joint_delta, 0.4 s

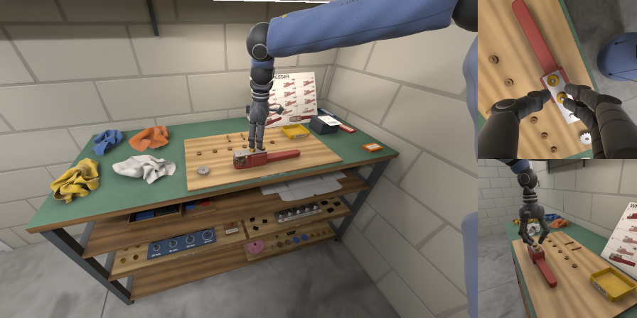R joints 125 31 -119 104 -73 26 0, 764 -165 119, 1 0 -100, -93 36 -1, 22, tips 0 -23 176, 15 22 178, -15 21 178. Torso joints 521. Camera 143 -15 511, 79 -9 -60, -12 -99 0

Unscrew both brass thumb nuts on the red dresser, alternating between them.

R474502544498463485949501t500500500i500500500m500500500 T499
